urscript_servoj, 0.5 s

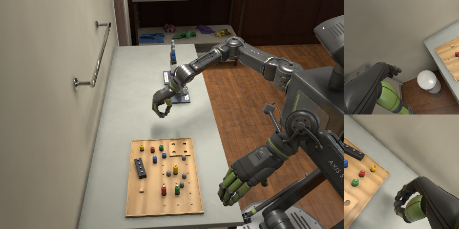R joints 88 78 -94 104 61 -57 46, 505 -423 110, 0 -2 -100, 98 -19 1, 8, tips 14 32 124, 25 56 126, 6 54 125, -10 42 57, -22 42 51. L joints 100 54 -62 114 78 -101 55, 456 223 336, 0 0 -100, -100 0 0, 96, tips 15 12 123, 21 -106 124, 4 -106 125, -13 -107 122, -28 -104 102. Torso joints 340. Base. Camera 758 646 949, -21 -76 -61, -96 28 -1
servoj([1.5436, 1.3535, -1.6437, 1.8103, 1.0730, -0.9886, 0.8054]) # right
rq_move(234) # right
set_thumb([0.014, 0.032, 0.124]) # right
set_index([0.025, 0.056, 0.126]) # right
set_middle([0.006, 0.054, 0.125]) # right
set_ring([-0.010, 0.042, 0.057]) # right
set_little([-0.022, 0.042, 0.051]) # right
servoj([1.7377, 0.9366, -1.0795, 1.9909, 1.3534, -1.7675, 0.9637]) # left
rq_move(0) # left
set_thumb([0.015, 0.012, 0.123]) # left
set_index([0.021, -0.106, 0.124]) # left
set_middle([0.004, -0.106, 0.125]) # left
set_ring([-0.013, -0.107, 0.122]) # left
set_little([-0.028, -0.104, 0.102]) # left
set_torso([0.340])
set_base([0.000, 0.000, 0.0000])

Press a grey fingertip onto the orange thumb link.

servoj([1.5956, 1.6424, -1.5402, 1.8041, 1.3216, -1.0256, 0.4120]) # right
rq_move(255) # right
set_thumb([0.018, 0.051, 0.118]) # right
set_index([0.021, 0.042, 0.120]) # right
set_middle([0.006, 0.048, 0.122]) # right
set_ring([-0.010, 0.042, 0.056]) # right
set_little([-0.021, 0.041, 0.051]) # right
servoj([1.7369, 0.9353, -1.0806, 1.9887, 1.3518, -1.7668, 0.9624]) # left
set_base([0.000, 0.000, 0.0003])
